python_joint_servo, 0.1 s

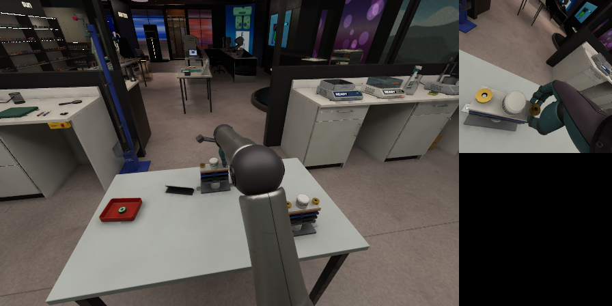R joints -3 38 -6 67 -13 41 28, 725 -33 153, -1 0 -100, 93 -37 -1, 25, tips 14 28 124, 24 68 125, 5 68 125, -9 40 57, -22 40 52. Torso joints 586. Base. Camera 29 131 672, 81 -22 -54, -26 -97 0
arm.servo_j([-0.045, 0.671, -0.099, 1.170, -0.229, 0.716, 0.489])
arm.gripper.move(0.025)
arm.move_thumb(0.014, 0.028, 0.124)
arm.move_index(0.024, 0.068, 0.125)
arm.move_middle(0.005, 0.068, 0.125)
arm.move_ring(-0.009, 0.040, 0.057)
arm.move_little(-0.022, 0.040, 0.052)
torso.move(0.586)
base.move(0.000, 0.000, 0.000)

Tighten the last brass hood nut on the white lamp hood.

arm.servo_j([0.299, 0.701, 0.313, 1.148, -0.050, 0.692, -0.261])
arm.gripper.move(0.027)
arm.move_thumb(0.014, 0.027, 0.124)
arm.move_index(0.024, 0.069, 0.125)
arm.move_little(-0.021, 0.040, 0.052)
